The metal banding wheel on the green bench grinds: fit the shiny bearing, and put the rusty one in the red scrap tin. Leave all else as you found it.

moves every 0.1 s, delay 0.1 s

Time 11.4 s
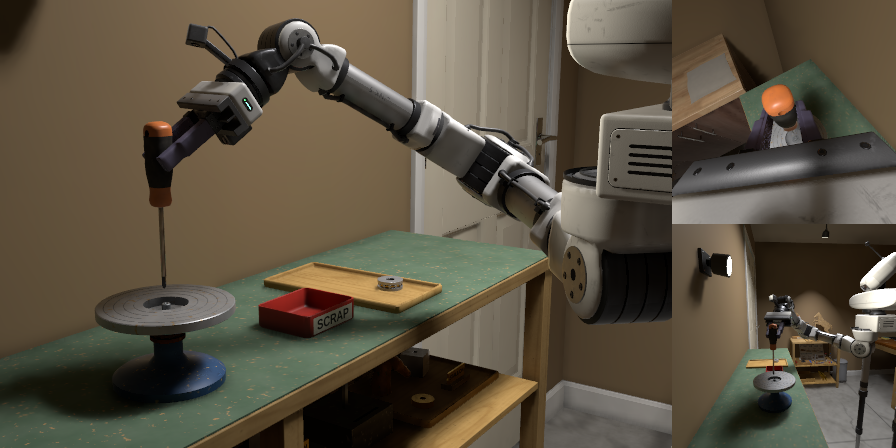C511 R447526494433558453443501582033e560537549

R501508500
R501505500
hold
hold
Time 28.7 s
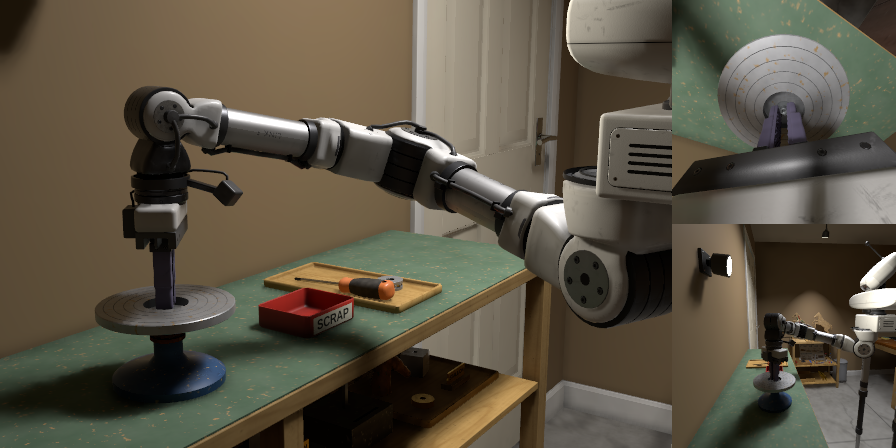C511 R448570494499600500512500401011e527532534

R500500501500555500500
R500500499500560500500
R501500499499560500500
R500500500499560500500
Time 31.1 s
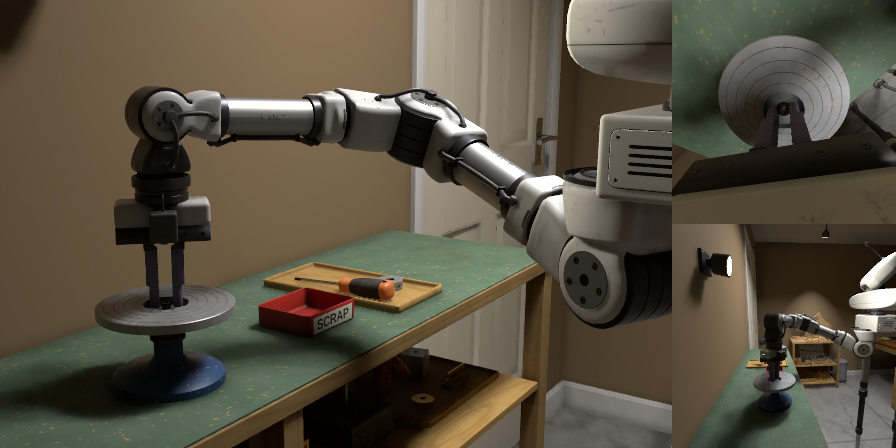C511 R448570495499600500599501510017e531520532

R500500500500560500500
R501500499500557500500
R500500500500538500500
hold
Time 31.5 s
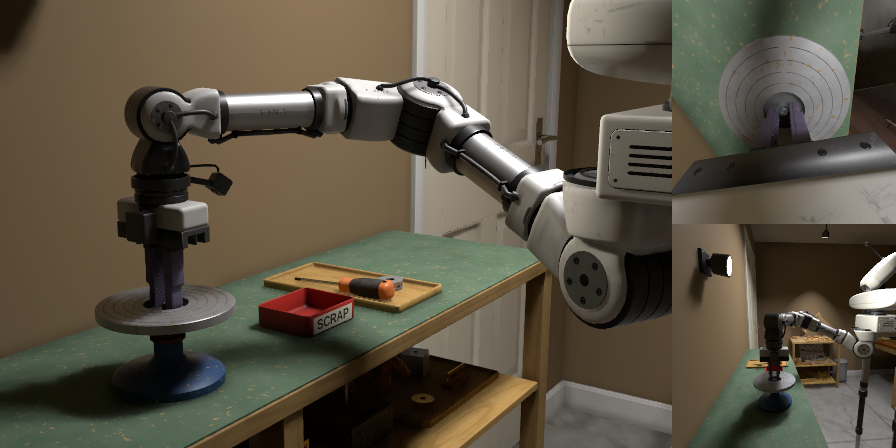C511 R448570494499600500576500435017e532514530

R500500500
hold
hold
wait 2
R500500500500477500500
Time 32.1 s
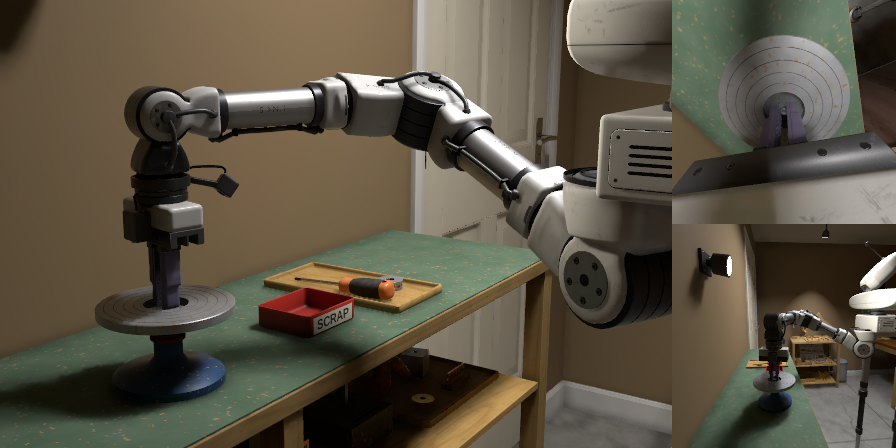C511 R448570495500600500566500425010e532513529

R500500500500454500500
R500500500500441500500e496519507
R500500500500440500500
R500500500500440500500
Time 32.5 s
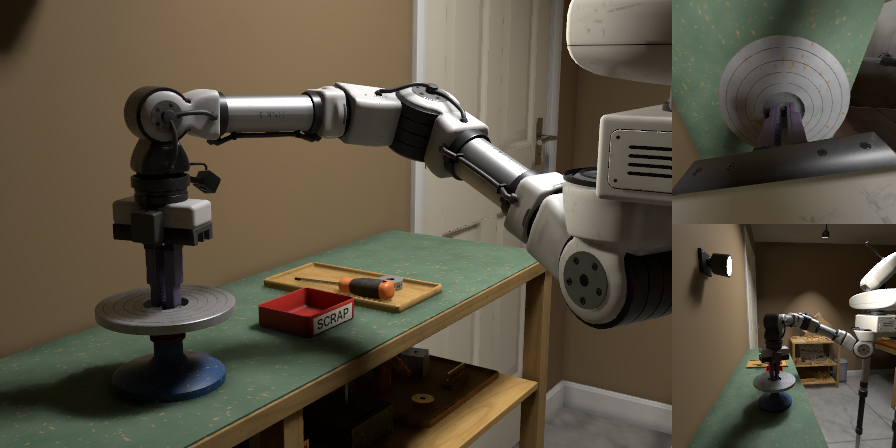C511 R448570495500600500597500475010e531517531

R500500500500440500500
R500500500501440501500
R500500500500439501500
R500500500500439500500
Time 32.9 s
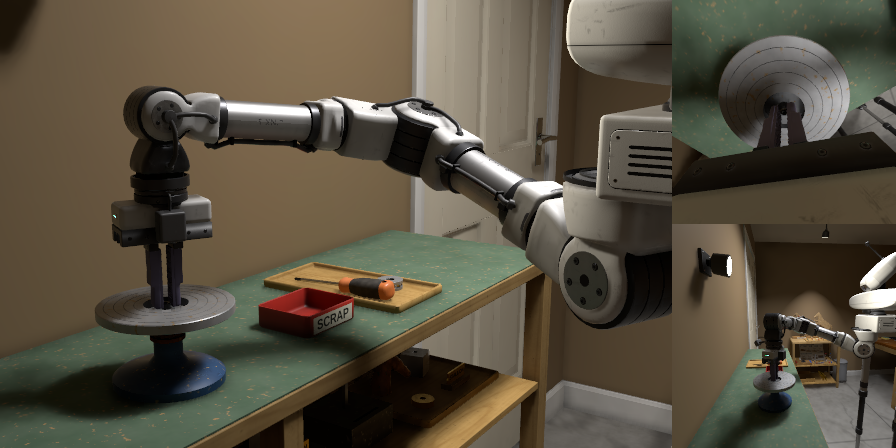C511 R448570495499600500584500555010e530523533

R500500500500440500500
R500500500501440500500
R500500500501440501500
R500500500501440500500
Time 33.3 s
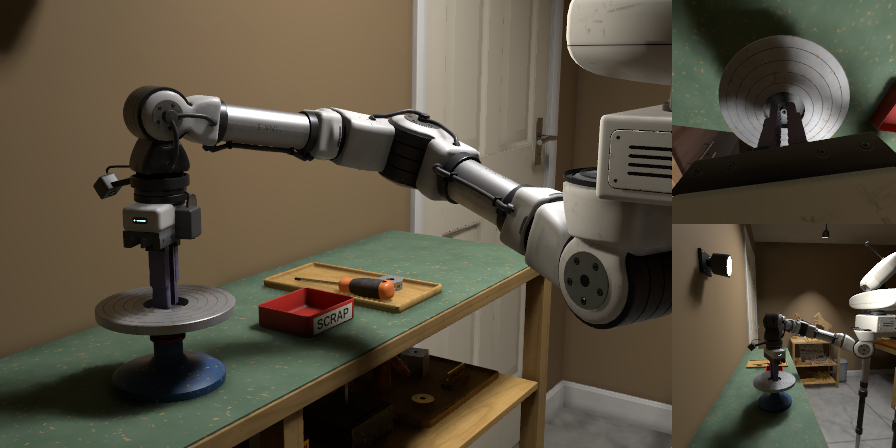C511 R448570494500600500515500599010e528528533

R501500500500440500500e500502501
R501500501500439500500
R501500501500439500500
R500500501501440500500
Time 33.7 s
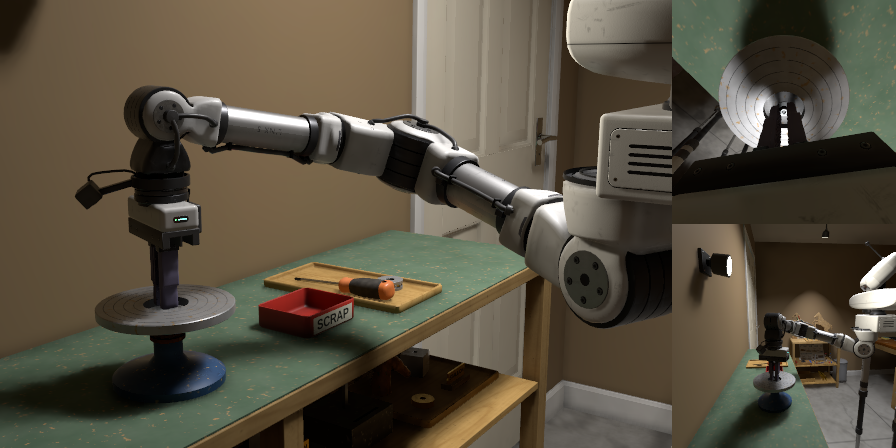C511 R448570494499600500437500578010e528529534

R500500501501440500500e501494499
R500500501501440500500
R500500501500440500500
R500500500500440500500e499503500
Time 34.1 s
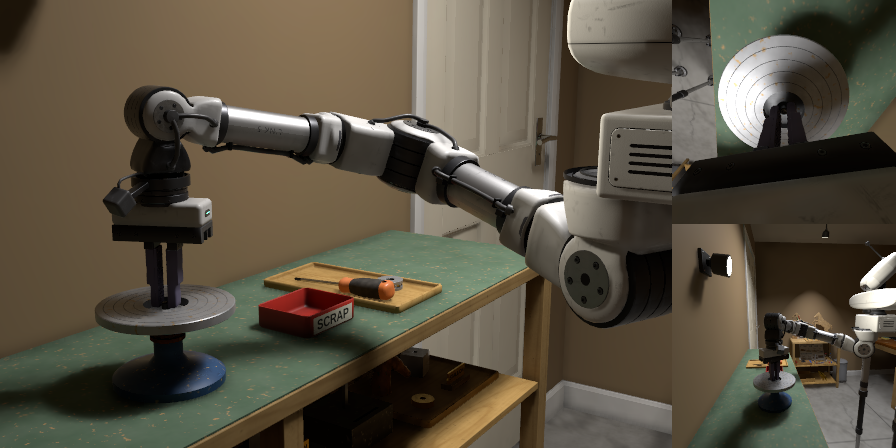C511 R448570494499600500400499506010e528529534

R500500500501440500500e502493499
R500500500501440500500
R500500501501439500500
R500500501500439500500e500504501
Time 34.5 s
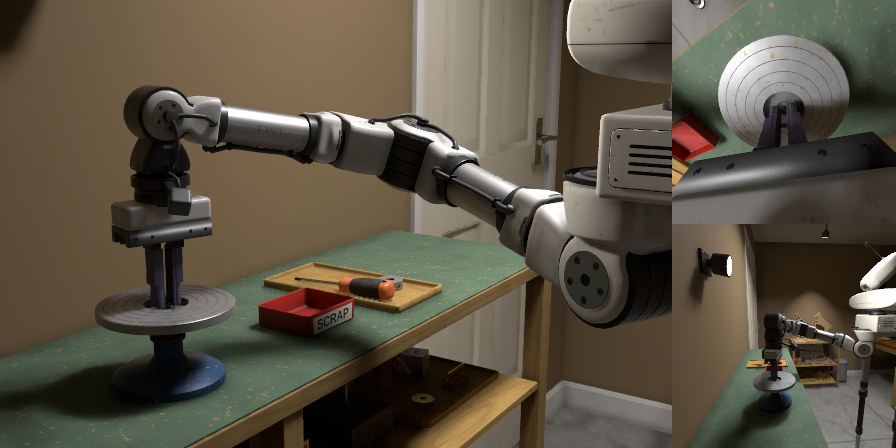C511 R448570494500600500428500431010e528529534

R500500500501440500500e503494500
R500500500501440500500
R500500500501447500506
R500501501500486500500
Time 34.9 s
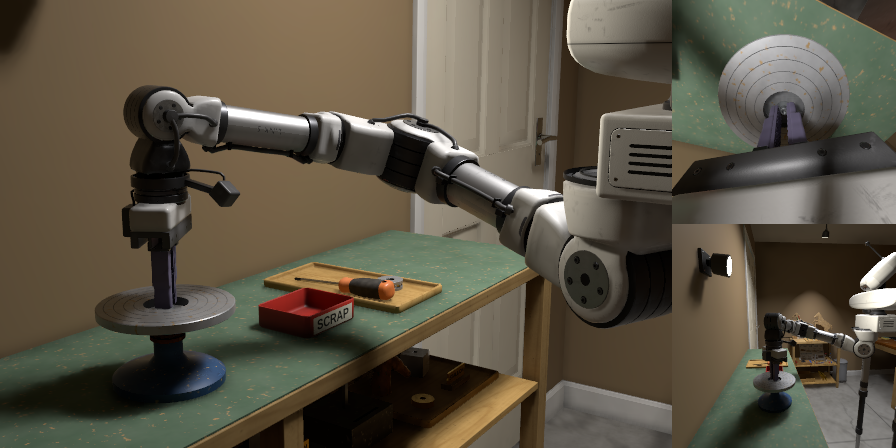C511 R448570494500600500503500400010e528529534

R500501501500529500500
R500501501500555500500
R500501500499561500500
R500500500499561500500
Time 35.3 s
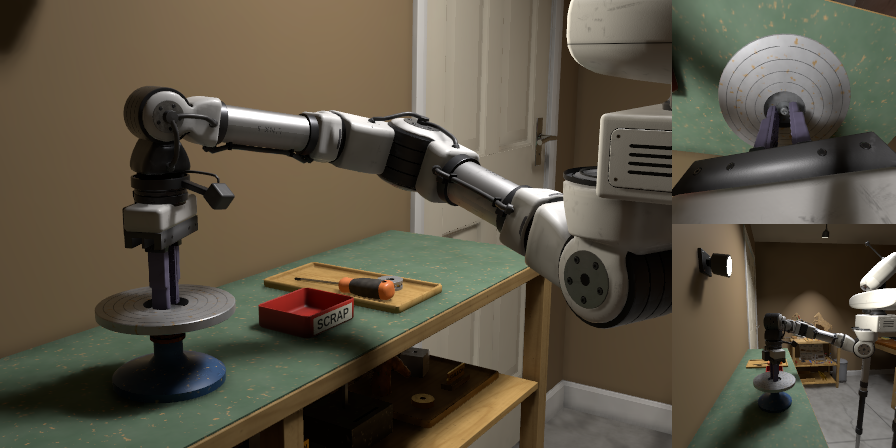C511 R448570495499600500466500406016e528529534

R501499499499560500500e504485497
R500499500500560500500
R500500500500560500500
R500500500499561500500
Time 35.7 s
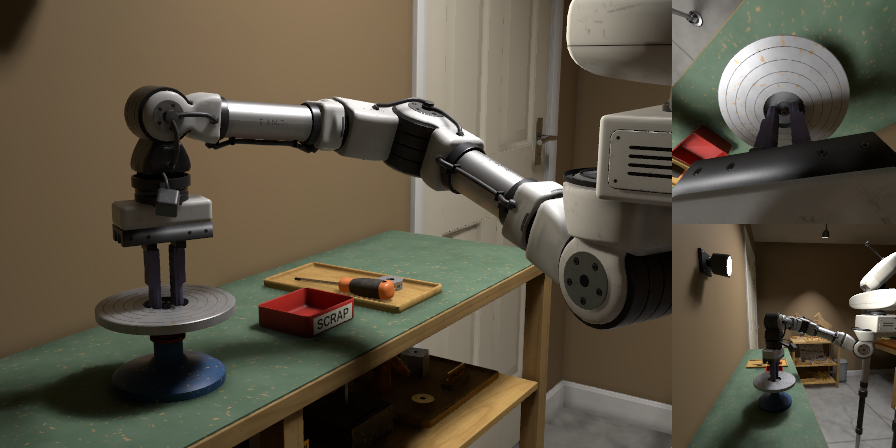C511 R448570495499600500408499462016e530523533

R500500500499561500500
R500500500499560500500e501498500
R500500500499560500500
R500501500499560500500e500499500
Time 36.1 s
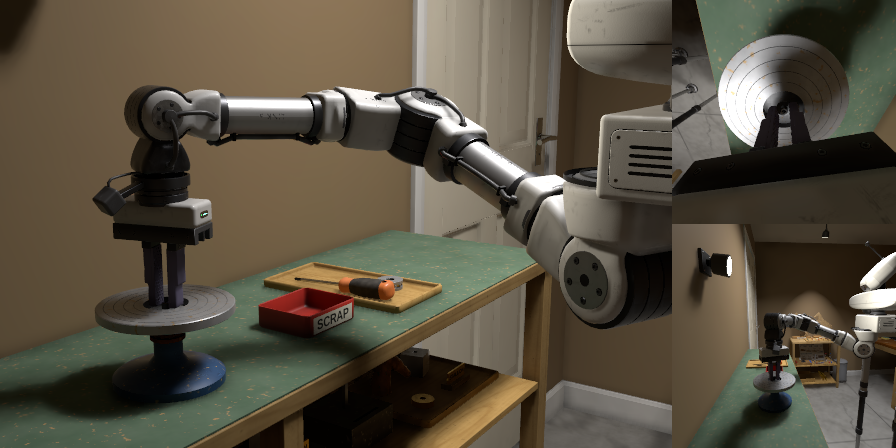C511 R448570494499600500410500543016e531519532

R500500500500560500500e499501500
R500500500500560500500
R500500500499561500500e499501500
R500499500499561500500e499501500
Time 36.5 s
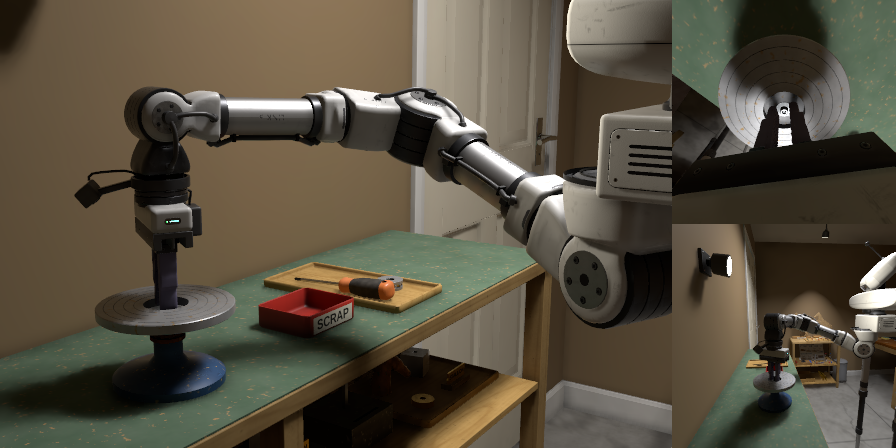C511 R448570495499600500471500596016e531519532

R500500500499560500500
R500500500500560499500e499501500
R501500500500561499500e499501500
R500501500499561500500e500500500
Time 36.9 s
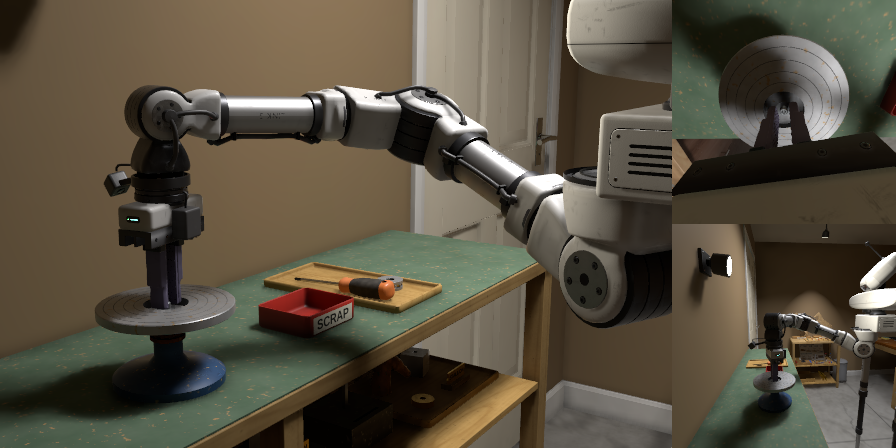C511 R449570494500600500551500586016e531519532

R500500501500560500500e500501500
R500499500500560500500
R500500500500560500500e499502500
R500500500500561500500e499502501
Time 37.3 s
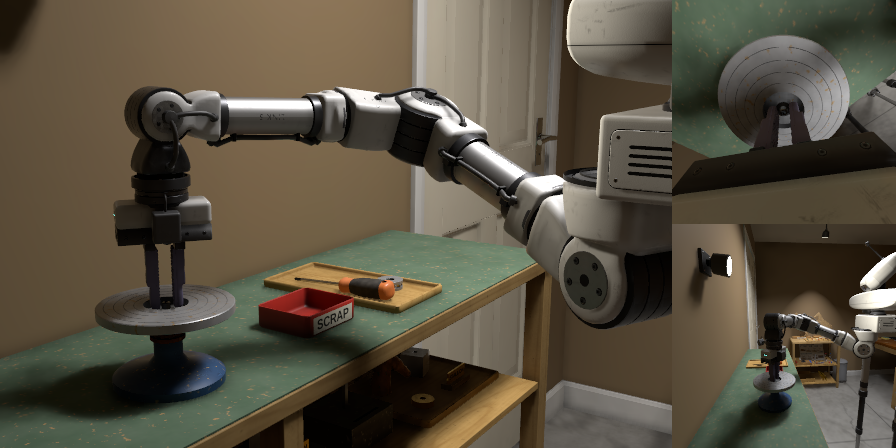C511 R448570495499600500598501520016e531519532

R500501500499561500492
R500500500499560500500
R500500500499556500500
R500500500500537499500
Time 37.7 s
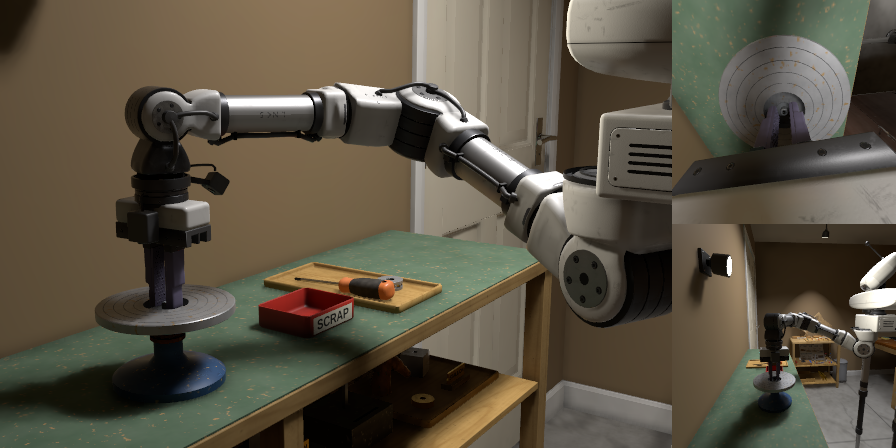C511 R449570495499600500581500441016e531517531

R500500500500516500500
R500500500500503500500
hold
R500500500500500500497
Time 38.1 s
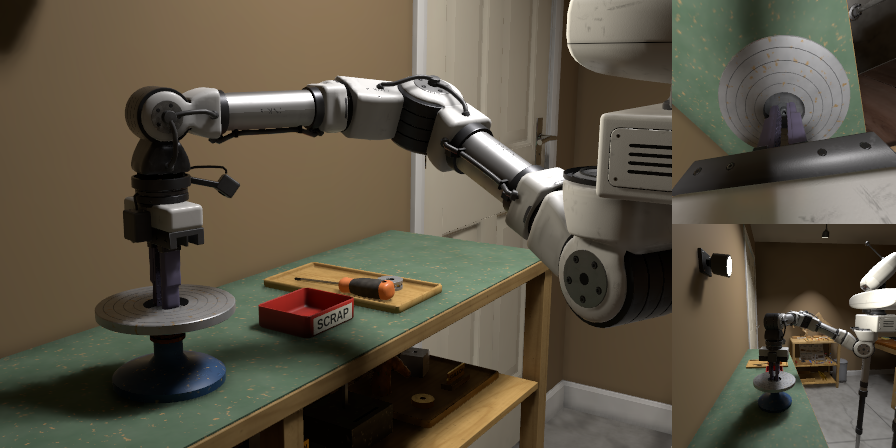C511 R448570495499600500565500424010e532514530

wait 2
R500500500500478500500
R500500500500456500500
R500500500500444500500
R500500500501444500500e496517505
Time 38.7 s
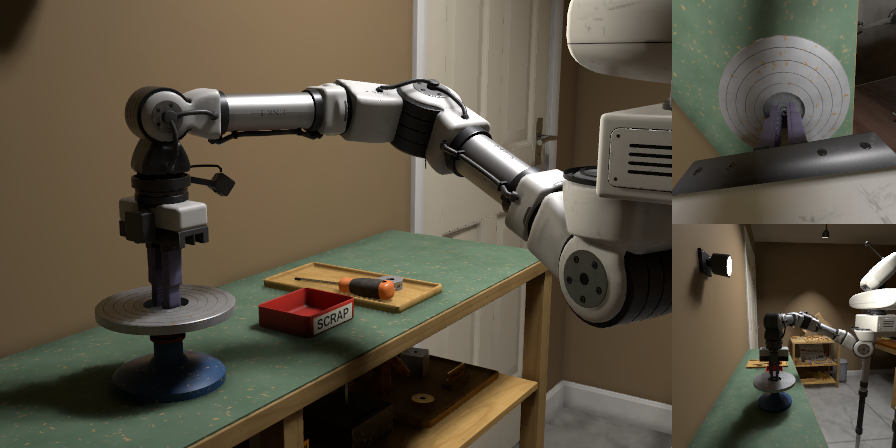C511 R448570495499600500583500444010e531516531

R500500500501444500500
R500499500500444500500
R500499500500443500500
R500499500500443500500
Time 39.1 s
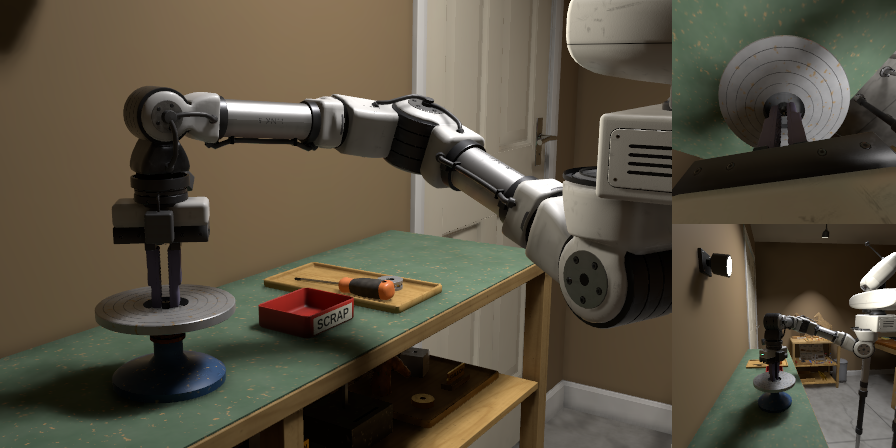C511 R448570495500600500598500518010e530522533

R500499500500443501500
R500499500500444501500
R501499500501444500500
R501499500501444500500
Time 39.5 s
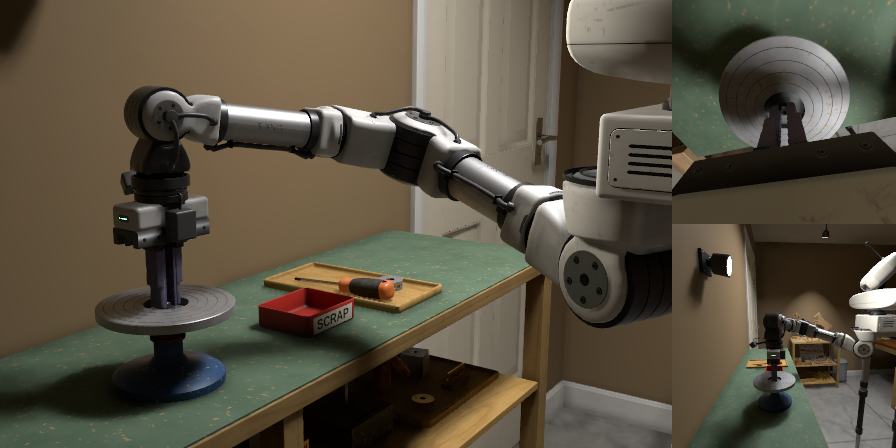C511 R448570495499600499556501583010e529527534

R501499500500443500500
R501499500500443500500e500500500
R501499500501443500500
R501499501501444500500
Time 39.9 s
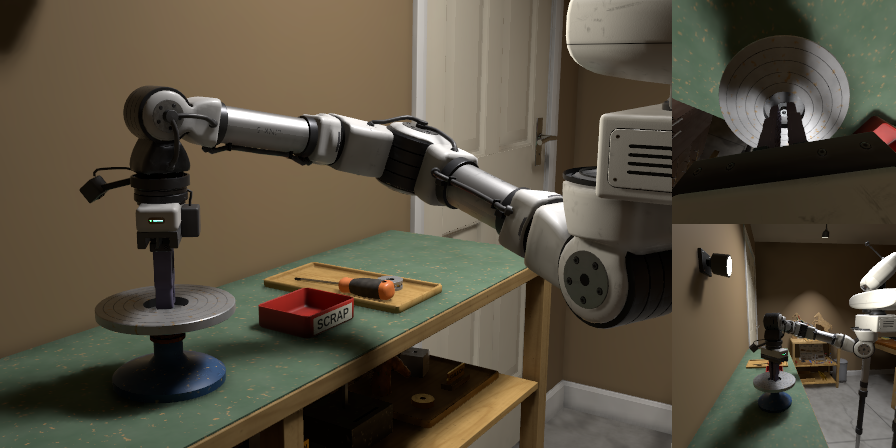C511 R448570494500600499482501598010e528529534

R500499501500444500500
R500499501500444500500e501498500
R500499501501443500500e502492499
R500499501501443500500
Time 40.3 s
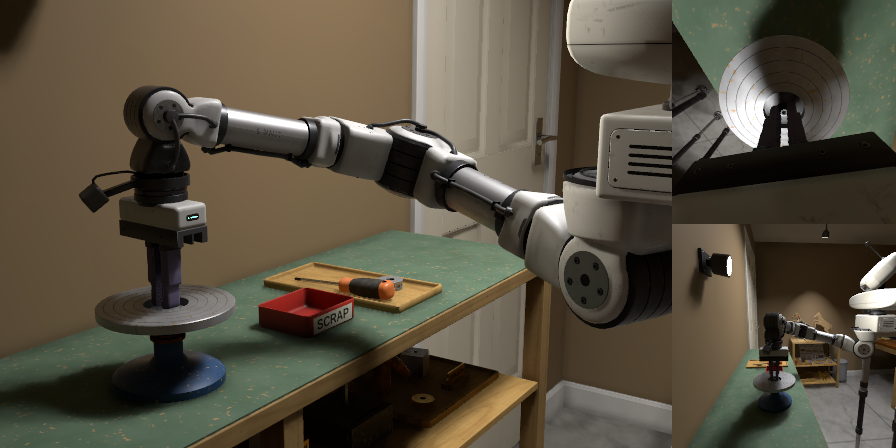C511 R448570494500600499418500557010e528531534

R500499501501444500500
R500499501500444500500e501499500
R500499501500444500500e503494500
R500499501501443501500
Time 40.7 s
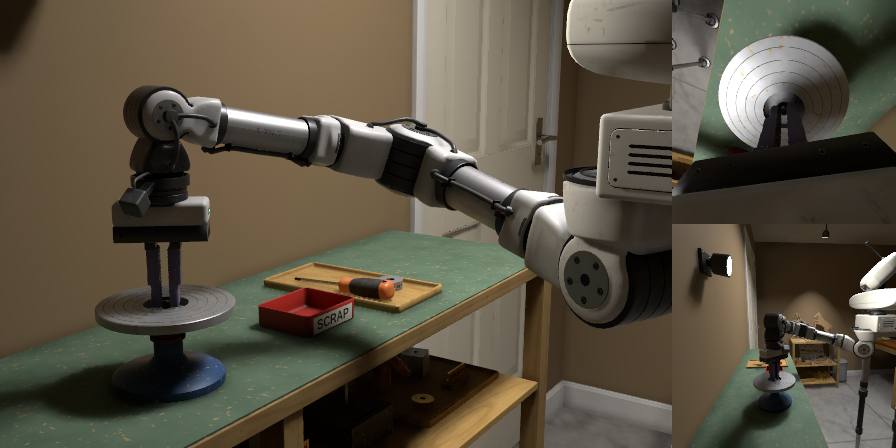C511 R448570494500600500401500483010e528530534

R500499501501443501500
R500499501501444500500e501499500
R500499501501444500500e502493499
R500499501501444500500
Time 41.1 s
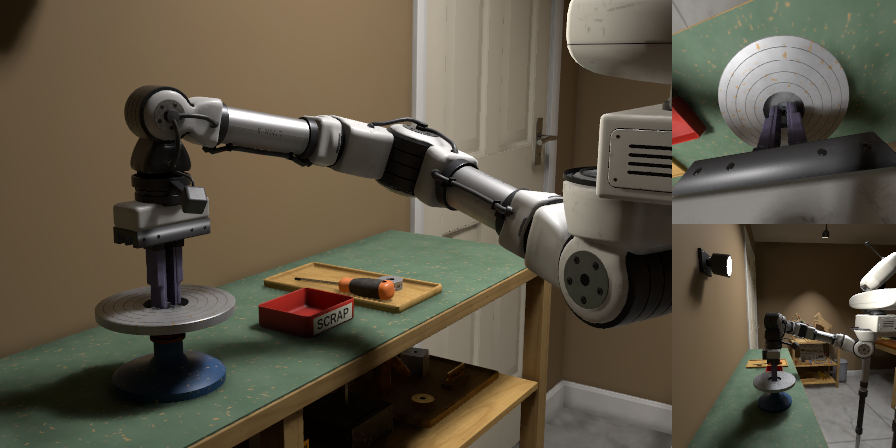C511 R448570494500600499442499419010e528530534

R500499501501443500500
R500499501501451500506
R500499501500488500500
R500499500500530500500
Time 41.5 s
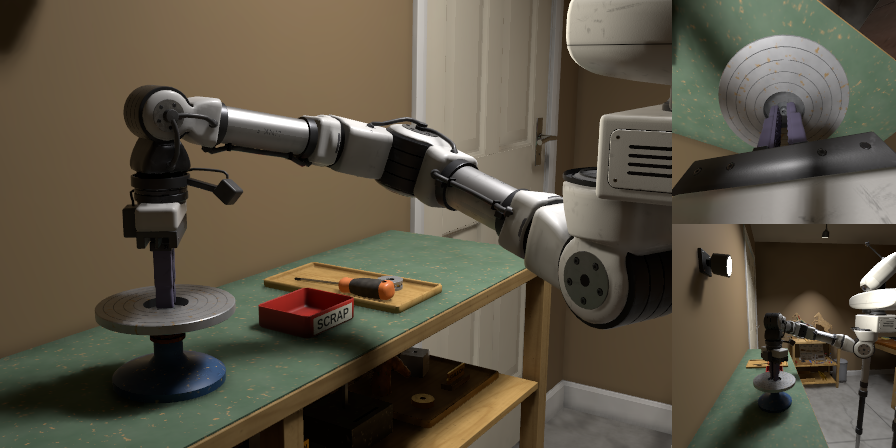C511 R448570494500600500513500401010e527531534

R500500500500555500500
R500501499500560500500
R500500500499560500500
R500500500499560500500
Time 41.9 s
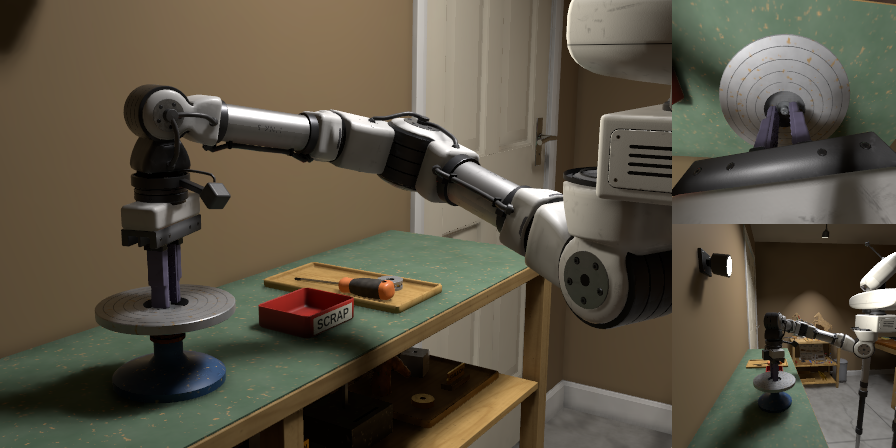C511 R448570495500600500458500409016e528528534

R500500500499561500500
R500500500499561500500
R500500500499560500500
R500500500500560500500
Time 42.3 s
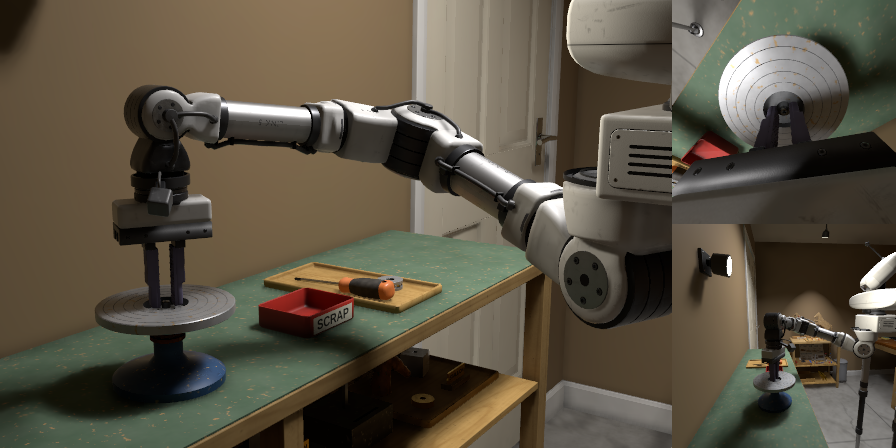C511 R448570495500600500404499471016e529524533

R500500500500560499500
R500500500499561500500e501496499
R500500500499561500500
R501500500500560500500e500501501
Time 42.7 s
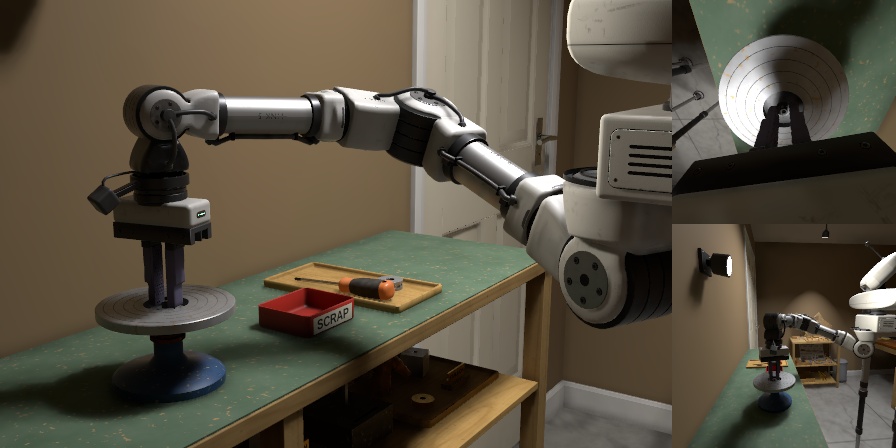C511 R448570495500600500414500551016e530519532

R500499500500560500500e500502501
R500500499500560500500
R500501501499561500500e499501500
R500500500500561500500e500501500
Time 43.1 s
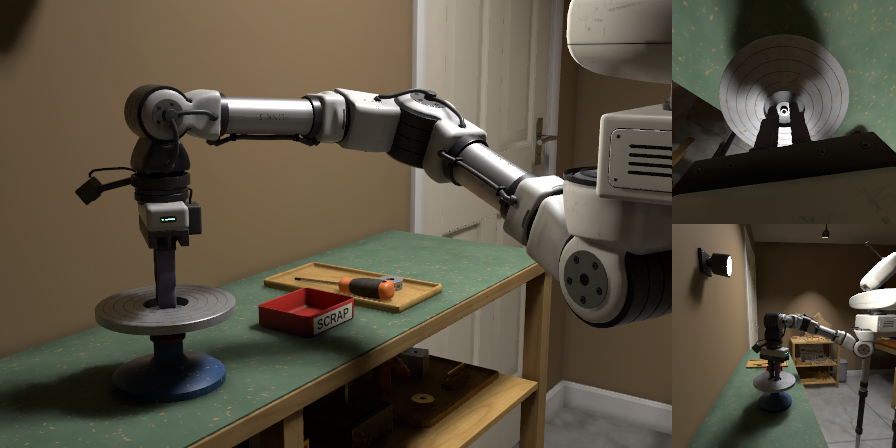C511 R448570494499600500470500595016e531519532

R500501500499560500500
R500499500500560500500e500499500
R500499500500560500500
R500501500499560500500e500499500
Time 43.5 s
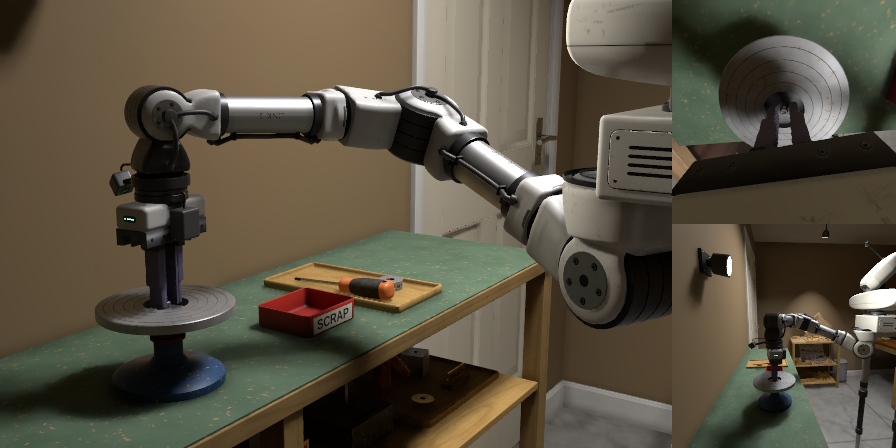C511 R448570495499600500559500581016e531519532

R500500500499561500500e499502500
R500500500499561500500
R500500500500560499500e500501500
R500500500500560499492e499502500
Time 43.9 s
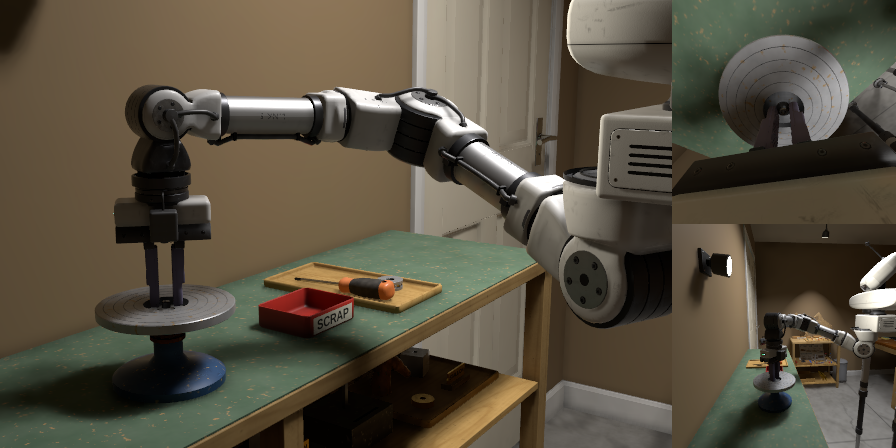C511 R448570495499600499599501510016e531519532

R500500500499560500500
R500500500500557500500
R500499500500538500500
hold
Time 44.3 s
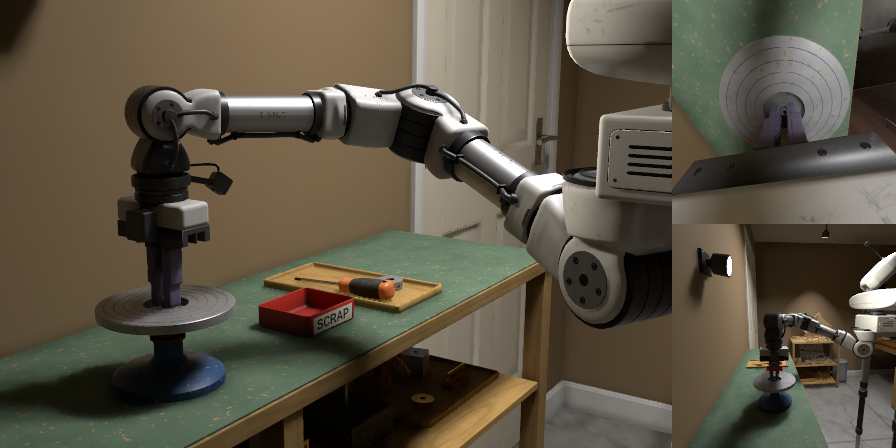C511 R448570495499600500576500435011e531517531

hold
R500499500500500500497
hold
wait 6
R500498500500478500500
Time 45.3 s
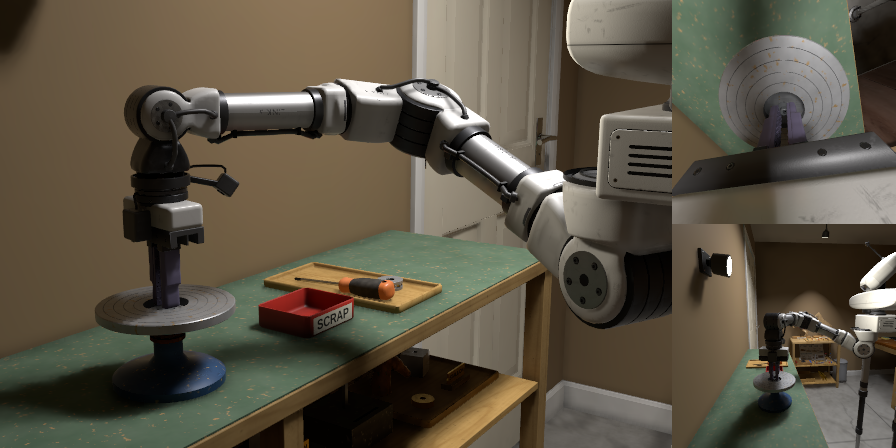C511 R448570495500600500566500425010e531516531

R500498500500457500500
R500498500500445500500e496516505
R500498500500444501500
R500499500500443501505
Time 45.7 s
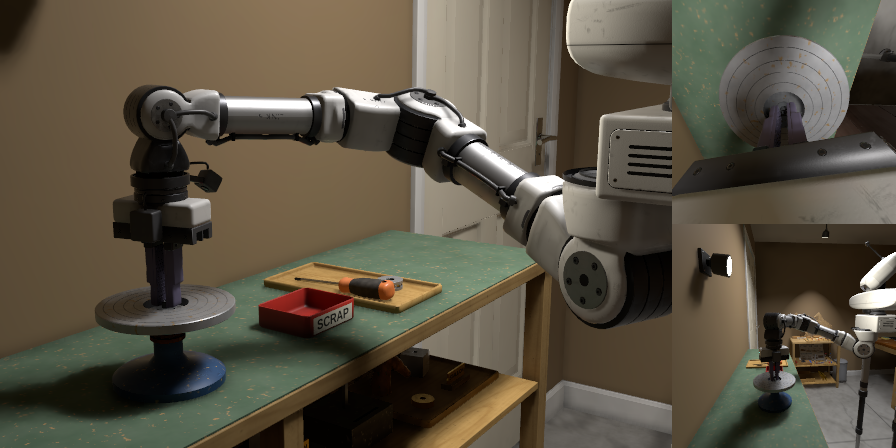C511 R448570495500600500596500471011e530519532

R500499500501443500500
R500499500501444500500
R500499500500444500500
R500499500500443501500
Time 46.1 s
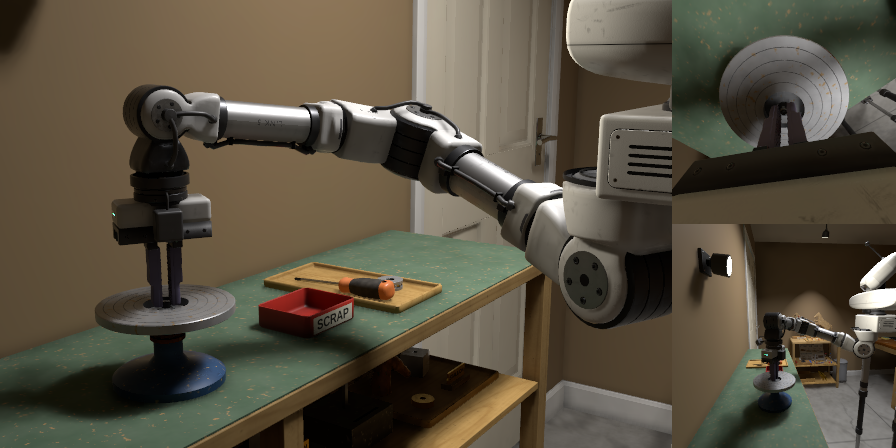C511 R448570495500600500588500547011e529524533

R500499500500443501500
R500499500501444500500
R500499500501444500500
R500499500501444500500e500500500
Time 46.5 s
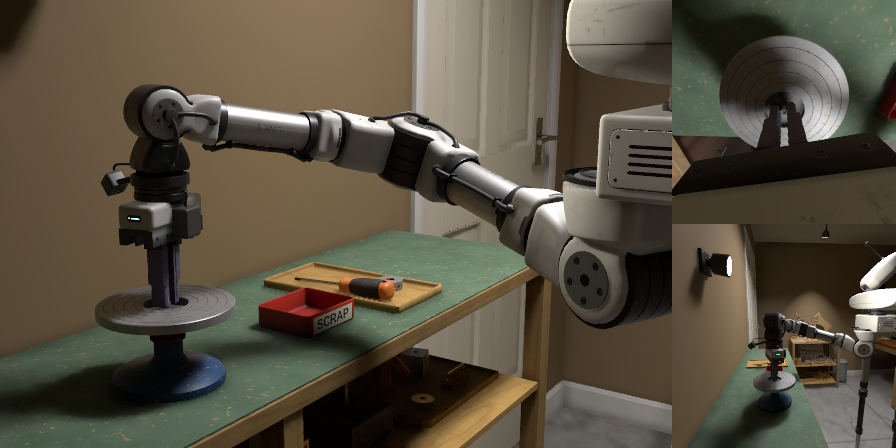C511 R448570494500600500530500596011e528528534

R500499500500443500500
R501499500500443500500
R500499500500444500500
R500499500501444500500e503495500
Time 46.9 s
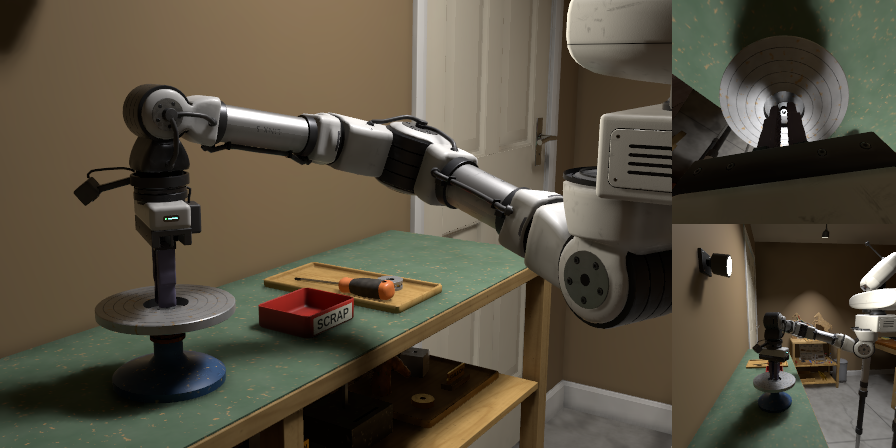C511 R448570494500600500453500588011e527530534

R500499501501444500500e503491499
R500499501500443501500
R500499501500443500500
R500499501501444500500e501498500
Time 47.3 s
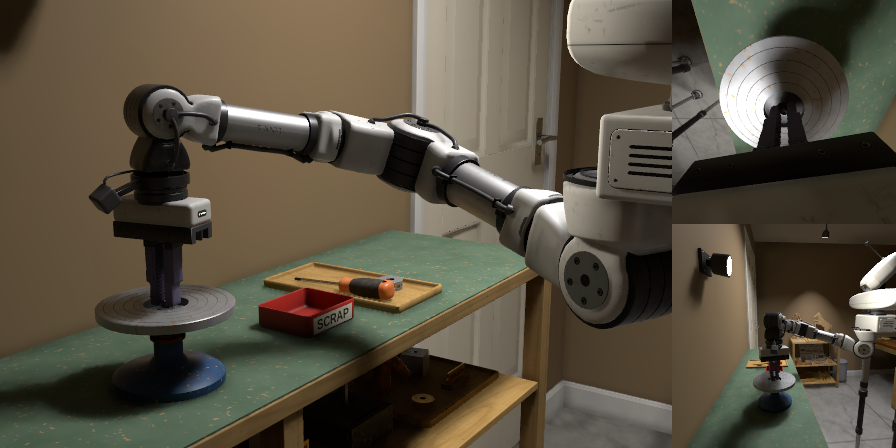C511 R448569494499600499405500530011e528529534

R500499501501444500500e501494499
R500499501501444500500
R500499501500443500500
R500499500500443500500e500500500
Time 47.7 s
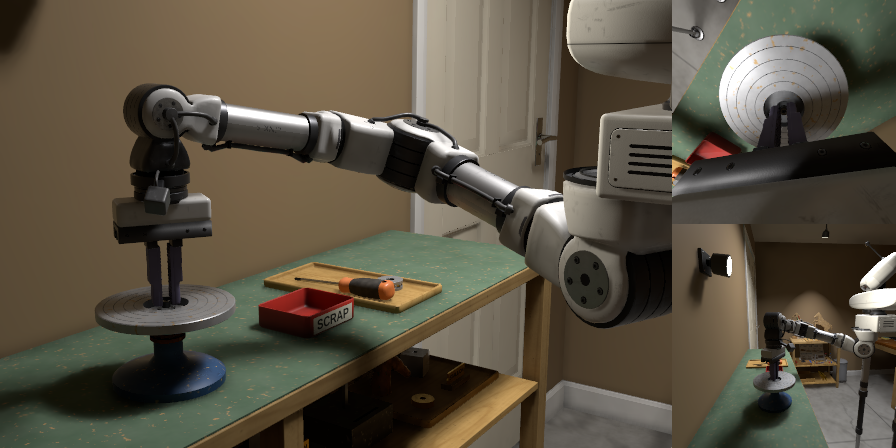C511 R448569495500600500407500464010e528529534

R500499500500444500500e502494499
R501499500501444501500
R501499500501444500500
R501499500501443500500
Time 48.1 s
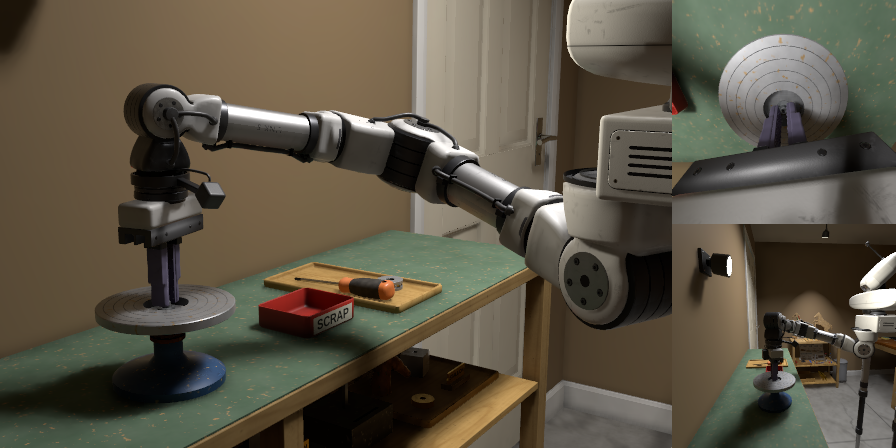C511 R448569494499600499459499409010e528529534

R500499500501451500510
R500499500500488500506
R500499500500530500500
R500499500500555500500
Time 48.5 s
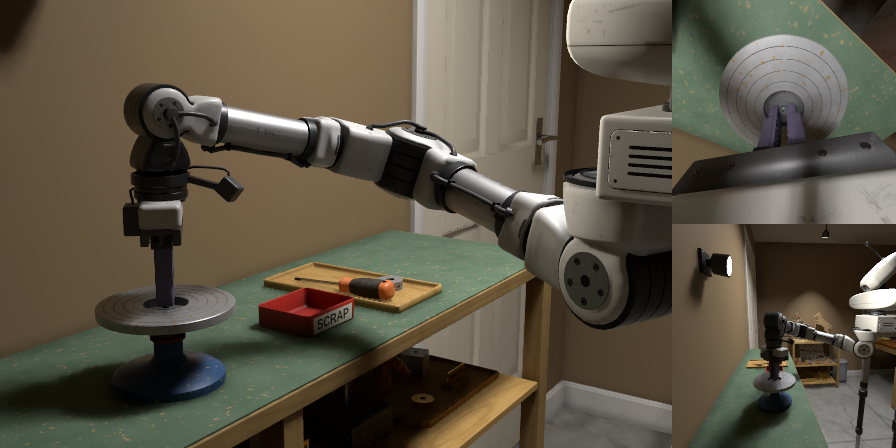C511 R448569494499600500508500400017e527532534

R501500500499560500500
R500501500499560500500
R500500500499560500500
R500500500499560499500
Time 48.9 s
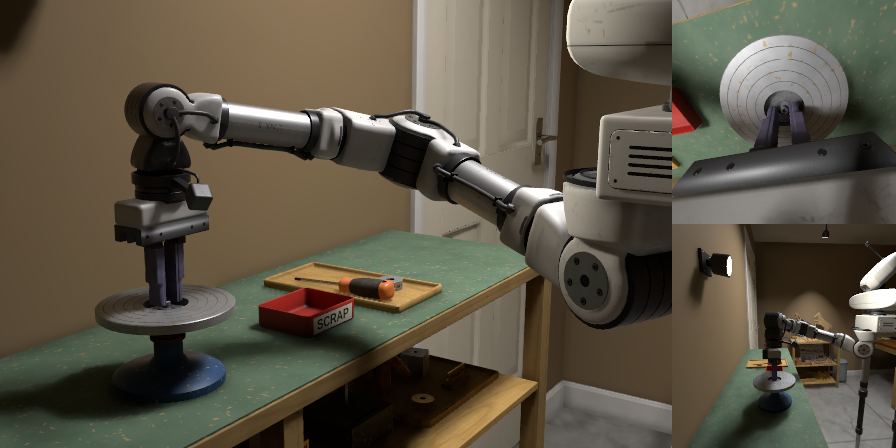C511 R448569495499600500441499420016e528528534

R500500500499561500500
R500500500499561500500
R500500500500560500500
R500500500500560500500
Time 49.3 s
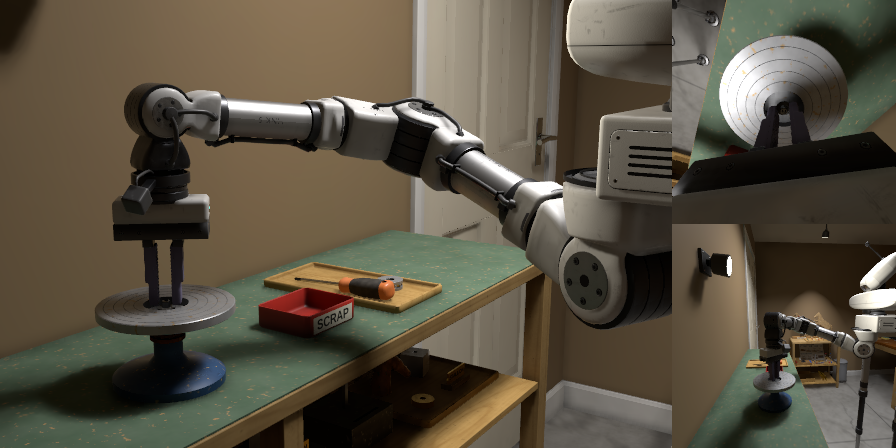C511 R448569494499600500400499501016e530523533

R500500500500560500500
R500500500499561500500e501497500
R500500500499561500500
R500500500499560500500e499503501
